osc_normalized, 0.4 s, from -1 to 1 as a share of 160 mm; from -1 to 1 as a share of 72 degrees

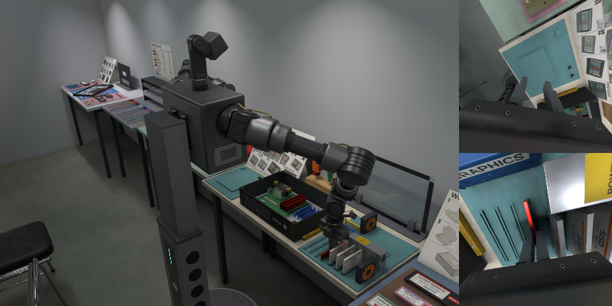R 356 -418 36, 0 0 -100, 3 -100 0, 6. L 372 373 232, 0 0 -100, 80 -61 0, 33. Base. Camera -601 -1277 1054, 46 78 -42, 84 -53 -7

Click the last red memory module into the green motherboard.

[0.002, 0.000, 0.229, 0.000, 0.000, 0.000, 1.00, 0.000, 0.000, 0.000, 0.000, 0.000, 0.000, 0.39, 0.000, 0.000, 0.000]
